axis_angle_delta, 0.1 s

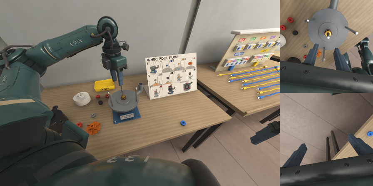R 383 -279 205, 0 0 -100, 0 100 0, 110. L 381 312 257, -1 1 -100, -27 -96 0, 41. Base. Head 29 41. Camera 104 40 507, 66 36 -66, 48 -88 0

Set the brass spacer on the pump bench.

right position: 0.0 0.0 0.0; rotation: 0.99 -0.09 -0.10 0.1
left position: 1.4 -0.6 -2.7; rotation: -0.12 -0.98 0.12 0.3
base: 0.0 0.0 0.0
